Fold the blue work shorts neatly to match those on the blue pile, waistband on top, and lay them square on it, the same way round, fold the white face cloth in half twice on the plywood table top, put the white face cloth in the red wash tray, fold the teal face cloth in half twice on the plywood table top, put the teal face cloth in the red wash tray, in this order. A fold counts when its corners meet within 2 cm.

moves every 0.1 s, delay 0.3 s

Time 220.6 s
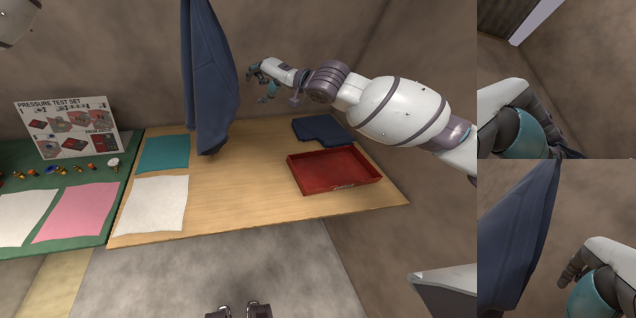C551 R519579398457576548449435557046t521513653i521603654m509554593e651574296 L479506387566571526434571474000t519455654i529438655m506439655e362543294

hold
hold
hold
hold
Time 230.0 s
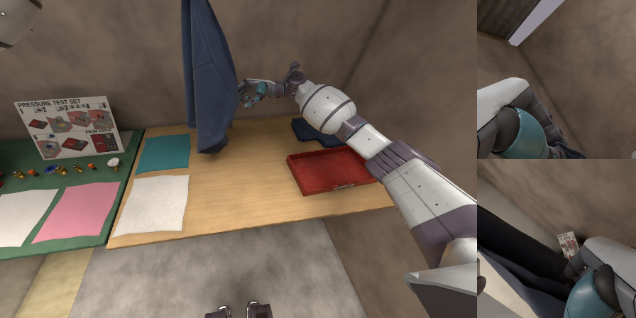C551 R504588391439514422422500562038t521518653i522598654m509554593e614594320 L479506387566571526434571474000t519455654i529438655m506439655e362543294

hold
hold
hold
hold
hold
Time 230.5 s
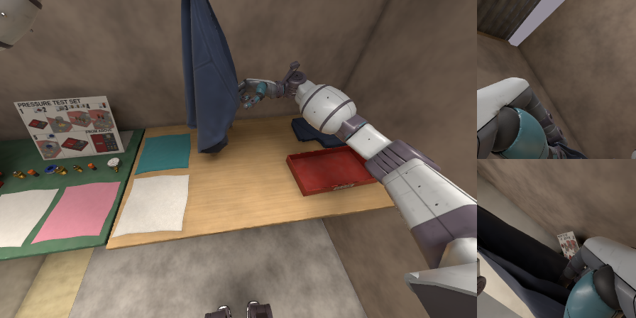C551 R504588391439514422422500562038t521518653i522598654m509554593e614594320 L479506387566571526434571474000t519455654i529438655m506439655e362543294

hold
hold
hold
hold
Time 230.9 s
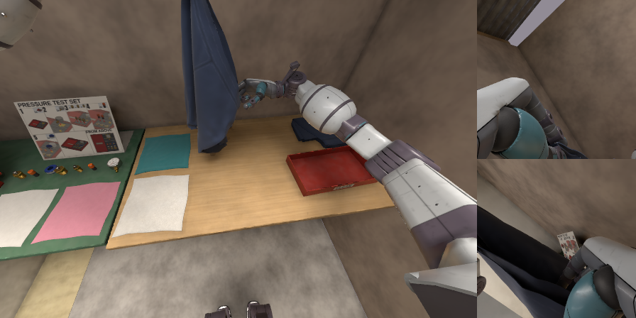C551 R504588391439514422422500562038t521518653i522598654m509554593e614594320 L479506387566571526434571474000t519455654i529438655m506439655e362543294

hold
hold
hold
hold
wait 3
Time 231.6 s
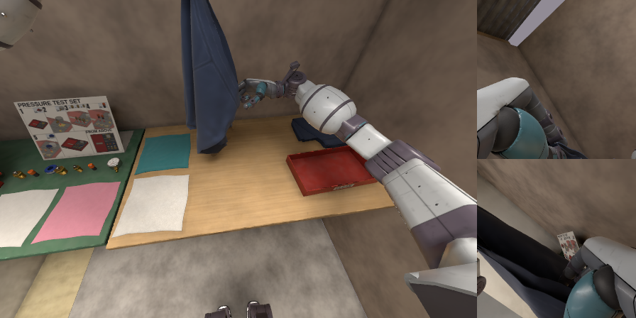C551 R504588391439514422422500562038t521518653i522598654m509554593e614594320 L479506387566571526434571474000t519455654i529438655m506439655e362543294

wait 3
Rt500501500i500499500
Rt500505500i500495500
hold
Rt500505500i500496500
Rt500504500i500496500
Rt500504500i500496500
Rt500504500i500496500
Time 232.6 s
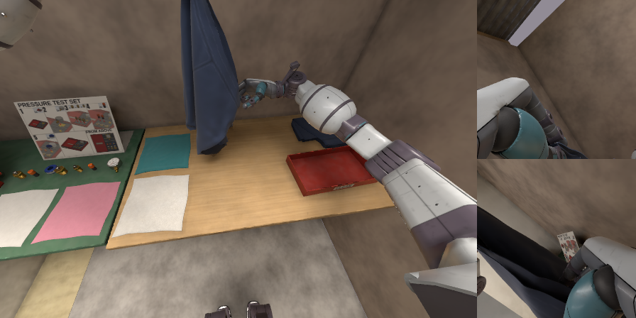C551 R504588391439514422422500562031t521522653i522594654m509554593e614594320 L479506387566571526434571474000t519455654i529438655m506439655e362543294

Rt500504500i500496500
Rt500504500i500496500
Rt500505500i501496501
Rt500505500i501496501
Rt500505500i501495500
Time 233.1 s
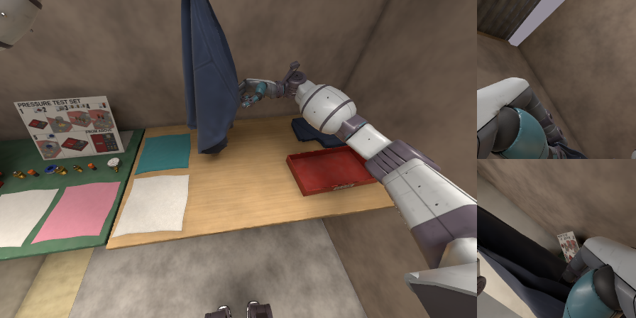C551 R504588391439514422422500562024t521528653i522589654m509554593e614594320 L479506387566571526434571474000t519455654i529438655m506439655e362543294

Rt500505500i501493500
Rt500505500i501493500
Rt500505500i500494500
Rt499505500i500493500
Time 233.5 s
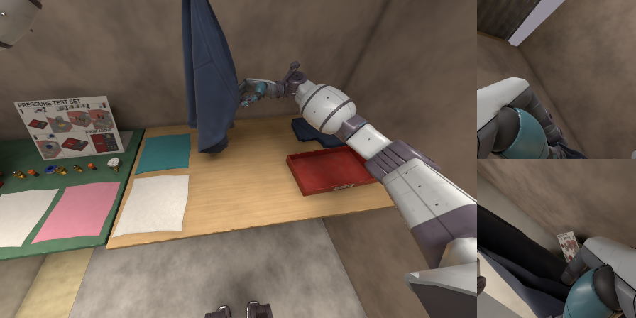C551 R504588391439514422422500562015t522533654i523583655m509554593e614594320 L479506387566571526434571474000t519455654i529438655m506439655e362543294

Rt499505500i500493500
Rt500505500i501493500
Rt500506500i501493500
Rt500506500i501493500
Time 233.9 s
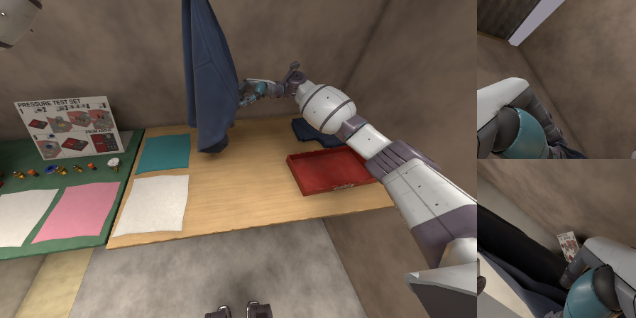C551 R504588391439514422422500562005t521539654i524575655m509554593e614594320 L479506387566571526434571474000t519455654i529438655m506439655e362543294

Rt500506500i501493499
Rt500506499i501493498
Rt500504499i500496499
Rt501513495i502486495m500500498
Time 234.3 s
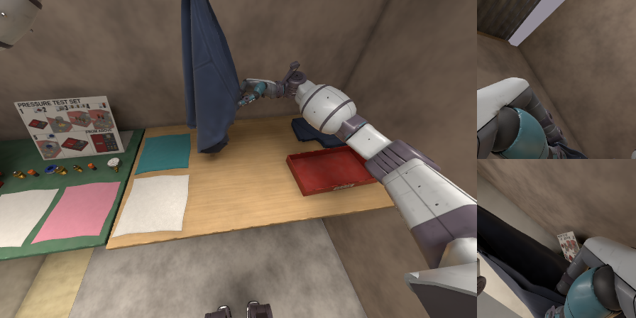C551 R504588391439514422422500562000t521545654i525568656m509554593e614594320 L479506387566571526434571474000t519455654i529438655m506439655e362543294

Rt503524491i505474490m500499496
Rt504533486i507466484
Rm500500496
Rm500500496
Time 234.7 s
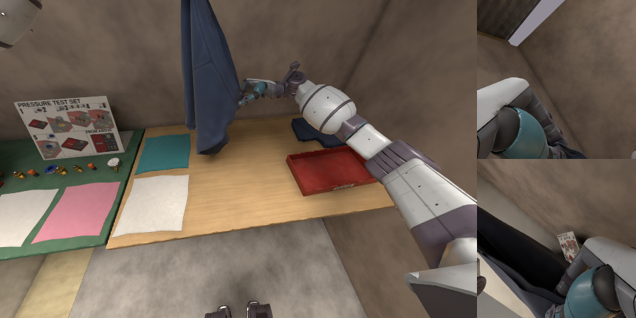C551 R504588391439514422422500562000t521546654i525566656m509554592e614594320 L479506387566571526434571474000t519455654i529438655m506439655e362543294

Rm500500496
Rm500500496
Rm500500496
Rm500500496
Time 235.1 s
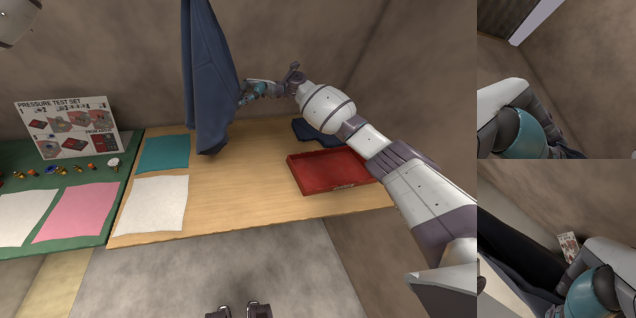C551 R504588391439514422422500562000t521546654i525565655m509554587e614594320 L479506387566571526434571474000t519455654i529438655m506439655e362543294

Rm500500496
Rm500501497
hold
Rm500502498
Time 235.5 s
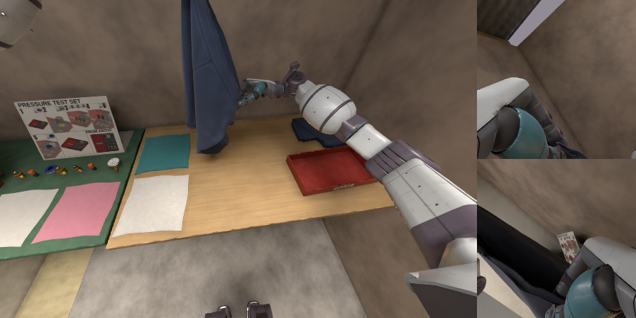C551 R504588391439514422422500562000t521546654i525565655m509554582e614594320 L479506387566571526434571474000t519455654i529438655m506439655e362543294

Rm500501499
hold
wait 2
R501499500501502500500e506496498 L497500500
R503497500504504500500 L495500500
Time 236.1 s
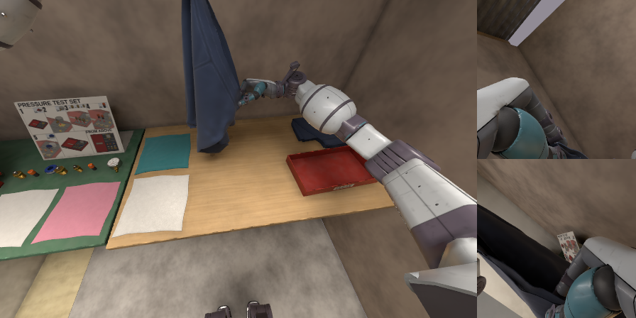C551 R504588391439514422422500562000t521546654i525565655m509556579e614594320 L479506387566571526434571474000t519455654i529438655m506439655e362543294

R505495500506506500500 L492501500
R507495499508507500500 L491501500499500501500
R509493499510508501500 L489502501499499501500
R510491500511509501500 L488501501500499501500
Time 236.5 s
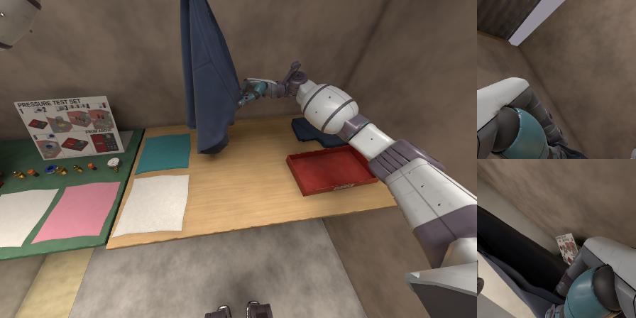C551 R504587391437516424423498564000t521546654i525565655m509556579e616593319 L478507387566571526434571474000t519455654i529438655m506439655e361543294

R509491500511510501500 L487503501500499502500
R509491501511510501500 L488503502
R509491501511510501500 L489503502499499501500
R510490501511510501500 L489505502499499501500
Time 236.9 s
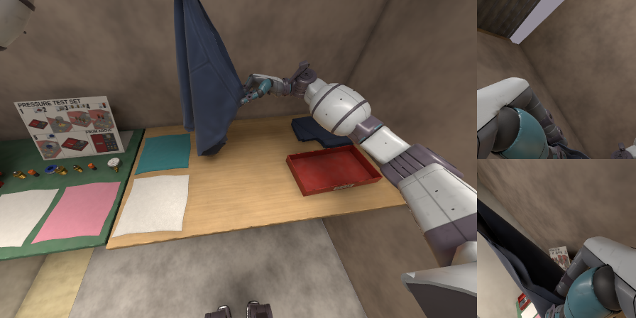C551 R507585392428526435431488571000t521546654i525565655m509556579e623593315 L473508388565572527434570473000t519455654i529438655m506439655e360544292

R510490501511510501500 L489504502499499502500e496497495
R509489501511510501500 L489504502e497497496
R509490501511509501500 L491503502e497499496
R510489501511509501500 L492505502499500501500
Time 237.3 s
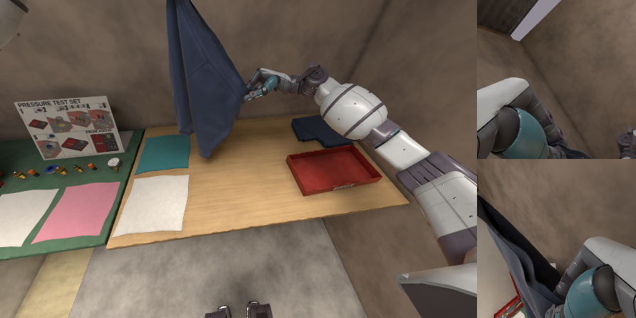C551 R511581393420534451442475578000t521546654i525565655m509556579e631593308 L468510389563573527433569472000t519455654i529438655m506439655e358545291

R510490502511510501500 L492505503499499502500
R509488502511510501500e514497486 L493505503
R510488502511510501500e514496486 L494505503500499501500
R510488501511510501500e512498486 L495505504499499501500
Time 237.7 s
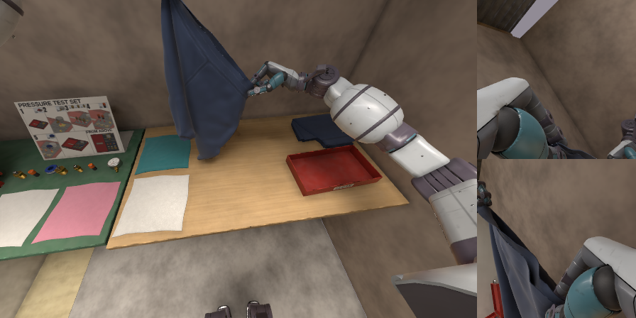C551 R515577394414541469453462580000t521546654i525565655m509556579e638592302 L464512390562574526432567470000t519455654i529438655m506439655e357545289

R510488502511510501500e510500487 L496505504499499502500
R509488502511509501500e510499488 L497505504
R509489503509509498500 L498507504500499501500
R509487503507509495500 L499506504500499501500
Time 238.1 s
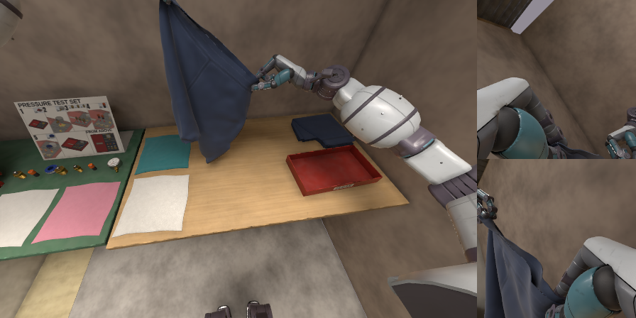C551 R519572396411543489466448578000t521546654i525565655m509556579e643591296 L462514392560575526431566469000t519455654i529438655m506439655e357545289

R509484503506509491500 L499505504499499502500
R509485503504508489500e518454499 L499507504
R510483504503508488500e515457499 L500507504
R510484505503509488500e512461499 L500508505500500501500
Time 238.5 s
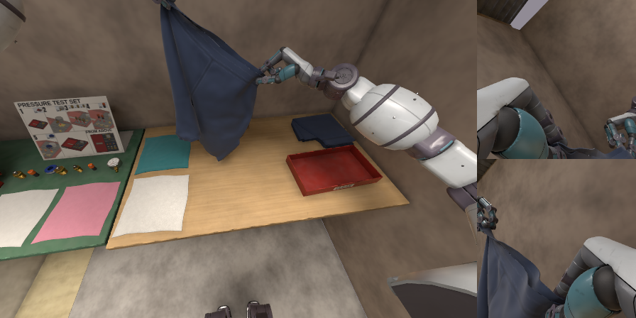C551 R523567398412546507474439575000t521546654i525565655m509556579e649585292 L461517393559576527431564468000t519455654i529438655m506439655e357545288

R510482506504509488500 L500508505500499502500
R510481506504509488500 L499507505499499502500
R510481506503509488500 L499507504
R510481506503509488500 L500509505500500501500
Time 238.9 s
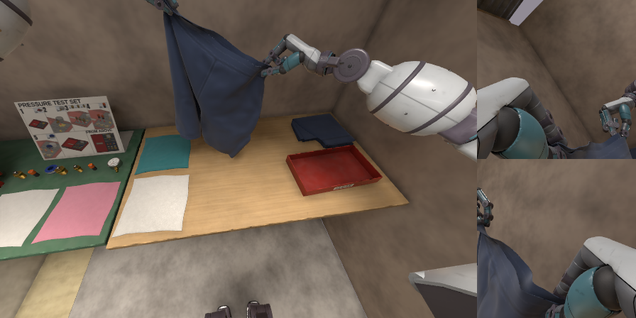C551 R527561401422559520473439574000t521546654i525565655m509556579e655567292 L461520395557578526430563467000t519455654i529438655m506439655e358546290

R509480507504509488500 L500510505500499502500
R509479507504509488500 L500509505
R510478507503509487500 L499508505499499501500
R510479507503509487500 L499510505499499502500
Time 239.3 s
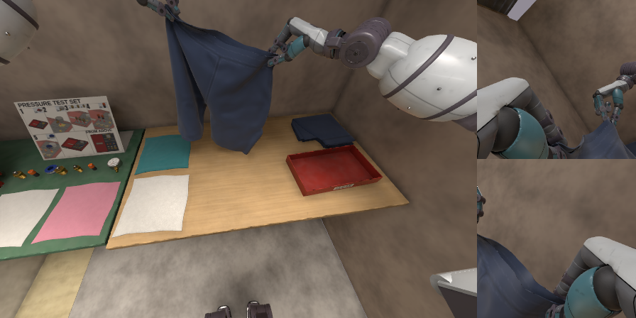C551 R531553404437570532472440575000t521546654i525565655m509556579e656560293 L460524398556579526429561466000t519455654i529438655m506439655e358547290

R509478508504508488500 L499510505
R509479508504508488500e493485512 L499510506e501499501
R508479507503508489500 L499509506499499501500e501499501
R507481506503507490500 L499507504e501500501
